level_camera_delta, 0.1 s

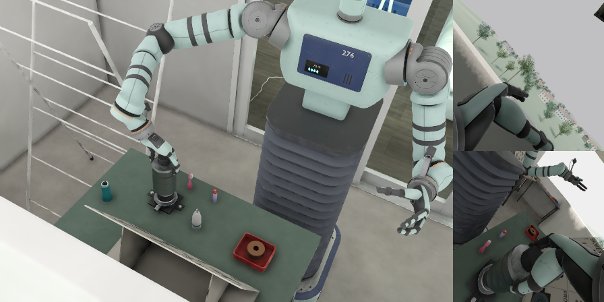R -117 1021 923, 0 100 0, 88 0 -48, 66, tips 12 3 105, 20 83 106, 5 79 105. L 396 781 611, -96 -14 -24, -25 1 97, 81, tips 13 10 103, 18 -89 104, 3 -89 105. Base. Camera 1188, 4 72 69, 100 -6 0

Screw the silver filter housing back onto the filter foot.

R500526500500495501485t500517500i500495501m500488499 L500500500500500500500 B500500500
